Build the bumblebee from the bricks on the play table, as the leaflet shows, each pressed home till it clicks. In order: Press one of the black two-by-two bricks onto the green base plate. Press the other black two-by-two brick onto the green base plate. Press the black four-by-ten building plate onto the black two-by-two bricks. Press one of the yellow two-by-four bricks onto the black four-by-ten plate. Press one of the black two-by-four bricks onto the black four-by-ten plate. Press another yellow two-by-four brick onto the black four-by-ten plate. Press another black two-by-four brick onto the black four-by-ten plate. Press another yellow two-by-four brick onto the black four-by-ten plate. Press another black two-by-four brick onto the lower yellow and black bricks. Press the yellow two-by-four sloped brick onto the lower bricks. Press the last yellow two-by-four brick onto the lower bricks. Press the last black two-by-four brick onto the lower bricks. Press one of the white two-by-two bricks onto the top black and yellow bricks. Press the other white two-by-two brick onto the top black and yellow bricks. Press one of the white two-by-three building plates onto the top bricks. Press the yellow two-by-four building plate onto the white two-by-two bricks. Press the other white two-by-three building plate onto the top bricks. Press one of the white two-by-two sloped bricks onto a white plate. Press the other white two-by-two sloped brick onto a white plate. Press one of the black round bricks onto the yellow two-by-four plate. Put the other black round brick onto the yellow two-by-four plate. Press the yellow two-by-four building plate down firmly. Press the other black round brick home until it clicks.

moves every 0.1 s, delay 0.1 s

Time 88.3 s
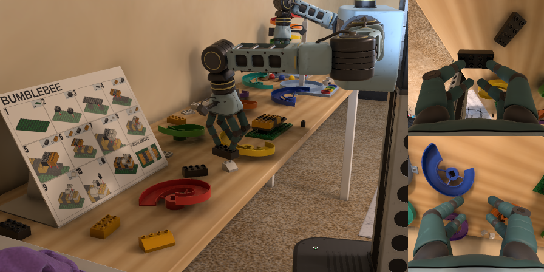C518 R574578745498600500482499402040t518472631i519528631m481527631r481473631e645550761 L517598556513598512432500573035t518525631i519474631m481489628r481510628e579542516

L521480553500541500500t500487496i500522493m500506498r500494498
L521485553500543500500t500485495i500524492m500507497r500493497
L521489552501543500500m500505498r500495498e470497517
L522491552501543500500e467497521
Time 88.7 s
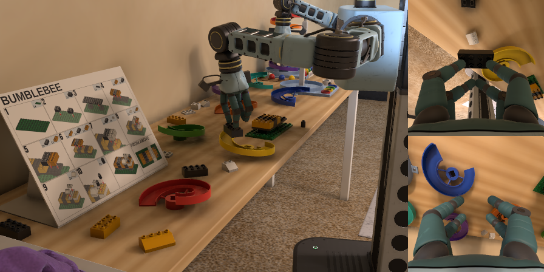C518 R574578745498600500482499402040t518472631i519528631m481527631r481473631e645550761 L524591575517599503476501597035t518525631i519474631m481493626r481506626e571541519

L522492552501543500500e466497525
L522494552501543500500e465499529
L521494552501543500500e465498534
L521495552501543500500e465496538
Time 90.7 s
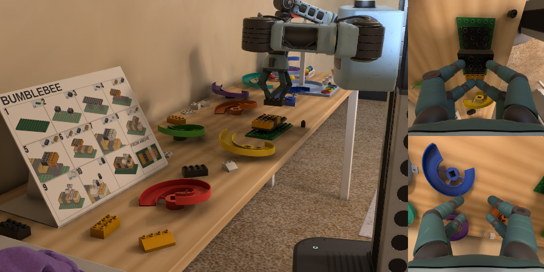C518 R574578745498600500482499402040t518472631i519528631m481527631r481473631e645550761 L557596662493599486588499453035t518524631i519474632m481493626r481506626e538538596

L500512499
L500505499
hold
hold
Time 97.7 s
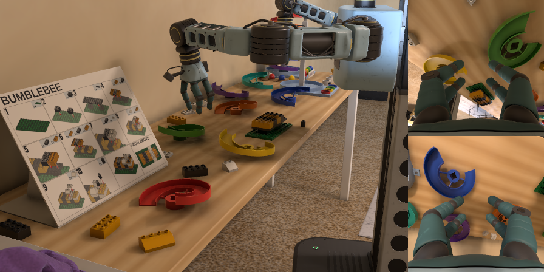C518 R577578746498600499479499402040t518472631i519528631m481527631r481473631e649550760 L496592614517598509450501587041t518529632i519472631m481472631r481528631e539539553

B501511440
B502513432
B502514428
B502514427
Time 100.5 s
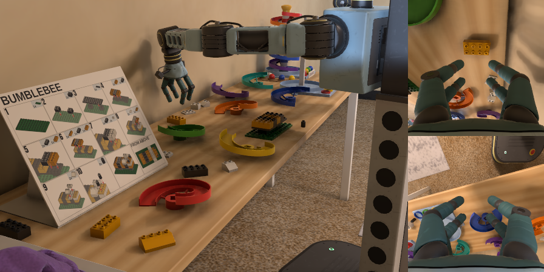C518 R629578747498600500436499423040t518472631i519528631m481527631r481473631e699550726 L477603686512598514421501562041t518529632i519472631m481472631r481528631e510544613

L501501499
hold
hold
hold
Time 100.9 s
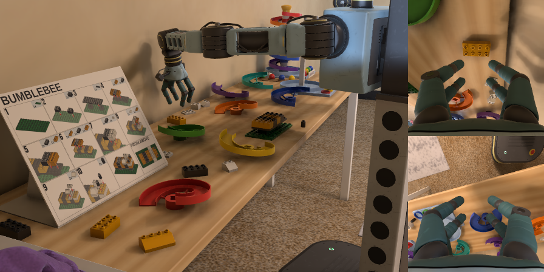C518 R629578747498600500436499423040t518472631i519528631m481527631r481473631e699550726 L477605686512598514421501562041t518529632i519472631m481472631r481528631e510545613

hold
L500506498501501500500
L500513498
L500520498501502501500
L500522499500502501500
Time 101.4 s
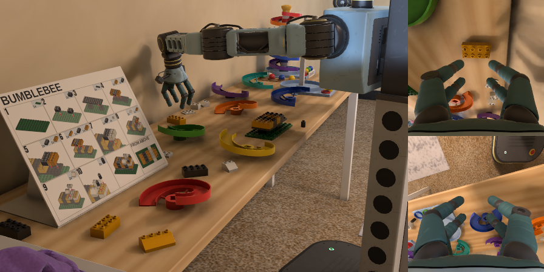C518 R629578747498600500436499423040t518472631i519528631m481527631r481473631e699550726 L477607686512598515422500562041t518529632i519472631m481472631r481528631e510546612

L500520499
L500516499500501500500
L501511499
L501507499
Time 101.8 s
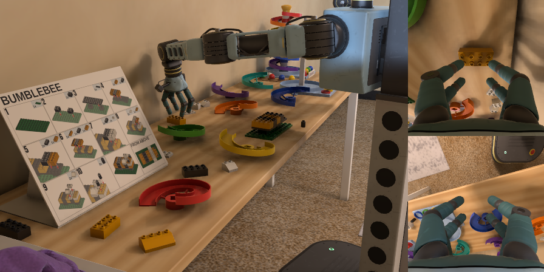C518 R629578747498600500436499423040t518472631i519528631m481527631r481473631e699550726 L477615686512598515423500564041t518529632i519472631m481472631r481528631e511549614

hold
hold
Lt500494499i500505500m500504500r500495500
hold
Lt500494500i500505500m500504500r500495500
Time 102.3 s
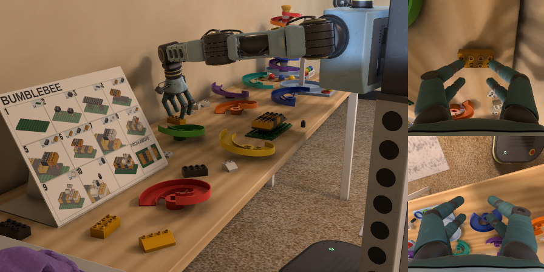C518 R629578747498600500436499423040t518472631i519528631m481527631r481473631e699550726 L477616686512598515423500564039t518528631i519473631m481472631r481528631e511550614

Lt500499500i500505500m500504500r500495500
Li500506500m500504500
Lt500497499i500505499m500502500
Lt500491497i500513496m500509497r500491497
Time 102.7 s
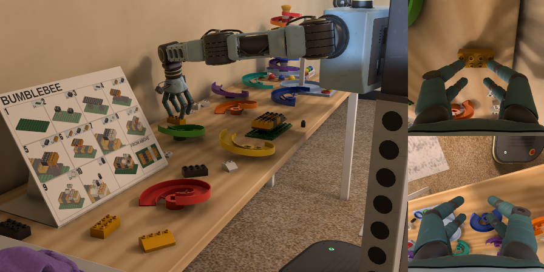C518 R629578747498600500436499423040t518472631i519528631m481527631r481473631e699550726 L477616686512598515423500564036t518526632i519474632m481476631r481522631e511550614

Lt500485496i500520493m500516494r500483494
Lt500484495i500524491m500518493r500482492
Lt500484495i500524492m500512496r500488495
Lm500505498r500495498
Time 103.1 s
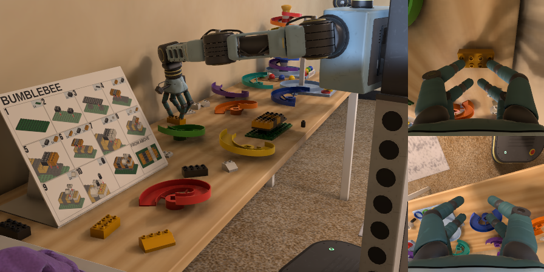C518 R629578747498600500436499423040t518472631i519528631m481527631r481473631e699550726 L477616686512598514423500564036t518526631i519474631m481491626r481507626e511550614

Lr500498499
hold
hold
L500493498
L501484498
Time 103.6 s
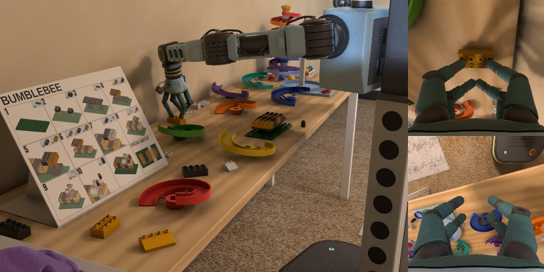C518 R629578747498600500436499423040t518472631i519528631m481527631r481473631e699550726 L477616686512598514423500564035t519525631i519474631m481493626r481506625e511550614

L502471498t500487496i500520493m500500501r500500501
L507463499t500491498i500513496m500494503r500506503
L520459496500498500500t500493499i500511497m500492503r500508503
L536460495t500492499i500512497m500494502r500505502
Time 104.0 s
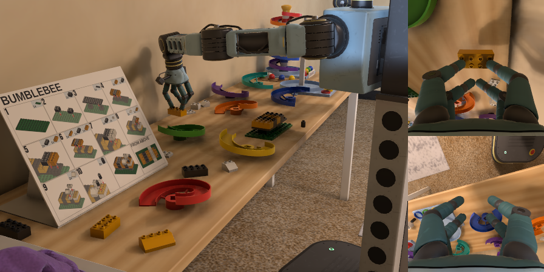C518 R629578747498600500436499423040t518472631i519528631m481527631r481473631e699550726 L478606686511598515423499564035t518525631i519474631m481490627r481509627e510546611

L553466492499497500500t500491498i500515496m500499500r500501500
L565473490499496500500t500489497i500517495m500504498r500496498
L573481489499495500500t500488496i500519494m500506497r500494497e495488477
Re499499501 L575485489499495499500t500486496i500521493m500507497r500493497e497488484
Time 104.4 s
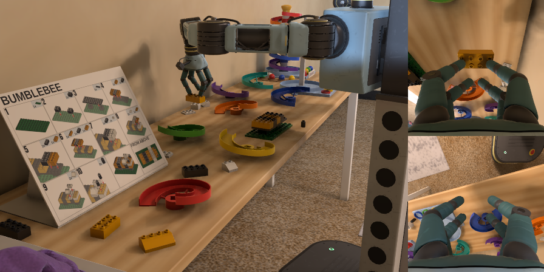C518 R629578747498600500436499423040t518472631i519528631m481527631r481473631e699550726 L494595684510598515421499561035t518525631i519474631m481487628r481511628e507541601

L576488490499495499500t500485495i500523492m500506497r500493497
L576490489499495499500m500504499r500496498
L576491490499496499500r500497499
L576493489498496499500
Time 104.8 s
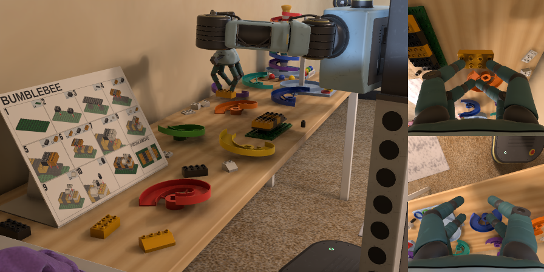C518 R629578747498600500436499423040t518472631i519528631m481527631r481473631e699550726 L524590681507599515416498555035t518525631i519474631m481492626r481506625e506537597

L576495489498496499500
L574498490499496499500
L569505491499496499500
L560512491
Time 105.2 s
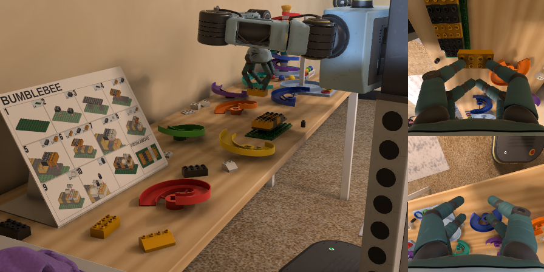C518 R629578747498600500436499423040t518472631i519528631m481527631r481473631e699549726 L547588678507599514414499551035t518525631i519474631m481493626r481506626e507534603

L542522493
L525528495500499499500e505510515
L510527497e503509508
L504521498
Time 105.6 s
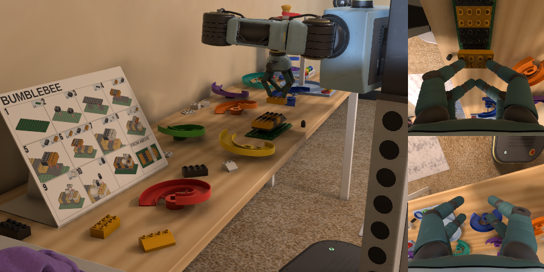C518 R629578747498600500436499423040t518472631i519528631m481527631r481473631e699549726 L564596676506599513412499548035t518525631i519474631m481493626r481506626e510536611

L501512499
Lt500489497i500517495m500497501r500503501
Lt500493498i500511497m500492503r500508503
hold
